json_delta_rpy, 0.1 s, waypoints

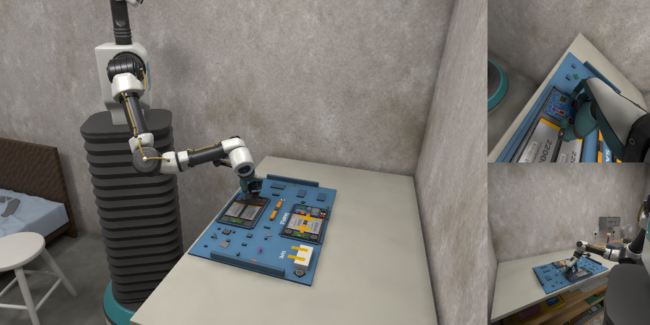R 428 -325 28, 0 0 -100, 49 87 0, 30, tips 16 16 110, 16 77 109, 6 45 63, -10 43 56, -22 41 51. Base. Camera 225 -1459 682, 15 90 -40, 99 -16 0

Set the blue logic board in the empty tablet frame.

{"arm": {"position": {"x": 0.3, "y": 1.9, "z": -12.0}, "rotation": {"roll": 1.0, "pitch": 2.4, "yaw": -1.4}, "grip": 0.16, "thumb": {"thumb_x": 0.7, "thumb_y": 5.2, "thumb_z": -0.9}, "index": {"index_x": 0.6, "index_y": -5.1, "index_z": -1.1}, "middle": {"middle_x": 0.0, "middle_y": 0.2, "middle_z": 0.5}, "ring": {"ring_x": -0.5, "ring_y": -0.8, "ring_z": 1.5}, "little": {"little_x": 0.6, "little_y": 0.0, "little_z": 0.8}}, "base": {"forward": -0.3, "left": 0.0, "turn_left": 0.0}}
